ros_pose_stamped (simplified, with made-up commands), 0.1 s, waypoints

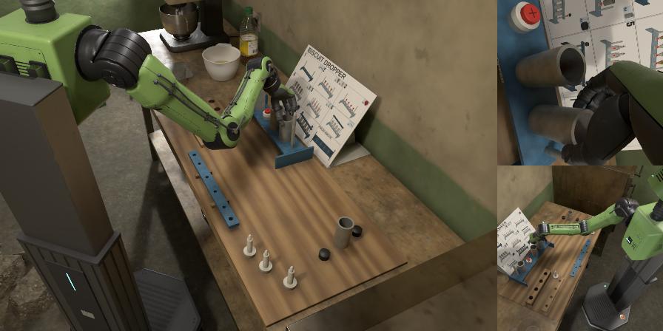R 517 -450 150, -35 -38 -85, 92 -29 -25, 44, tips 15 18 124, 24 78 126, 6 75 126, -10 40 66. Base. Camera -622 -697 969, 71 24 -66, 32 -95 0
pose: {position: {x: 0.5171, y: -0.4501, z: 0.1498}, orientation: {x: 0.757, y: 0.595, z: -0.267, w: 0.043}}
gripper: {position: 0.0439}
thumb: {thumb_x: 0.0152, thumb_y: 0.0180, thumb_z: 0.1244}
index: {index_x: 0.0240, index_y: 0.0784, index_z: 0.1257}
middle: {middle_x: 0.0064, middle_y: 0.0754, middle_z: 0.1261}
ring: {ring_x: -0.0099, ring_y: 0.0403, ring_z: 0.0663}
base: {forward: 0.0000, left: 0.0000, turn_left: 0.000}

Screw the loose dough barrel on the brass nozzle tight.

pose: {position: {x: 0.5173, y: -0.4492, z: 0.1491}, orientation: {x: 0.757, y: 0.595, z: -0.267, w: 0.041}}
gripper: {position: 0.0276}
thumb: {thumb_x: 0.0152, thumb_y: 0.0290, thumb_z: 0.1224}
index: {index_x: 0.0230, index_y: 0.0714, index_z: 0.1247}
middle: {middle_x: 0.0064, middle_y: 0.0694, middle_z: 0.1240}
ring: {ring_x: -0.0099, ring_y: 0.0403, ring_z: 0.0633}
base: {forward: 0.0000, left: 0.0000, turn_left: 0.001}
